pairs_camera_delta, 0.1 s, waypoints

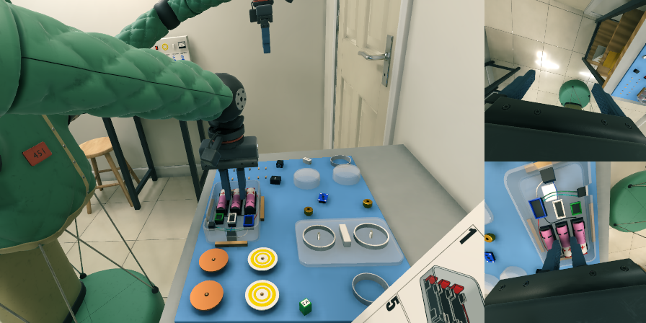R -15 67 633, 11 87 48, -99 6 12, 20. L 79 -377 969, 11 87 48, -4 48 -87, 110. Base. Camera 402, -11 -87 -48

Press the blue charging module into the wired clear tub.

R: position x=-1 y=-3 z=-2 rotation rx=+0.1 ry=-0.1 rz=+0.1 | L: position x=+0 y=+0 z=+0 rotation rx=+0.0 ry=+0.0 rz=+0.0 | base forward=+0 left=+1 turn_left=+0.0
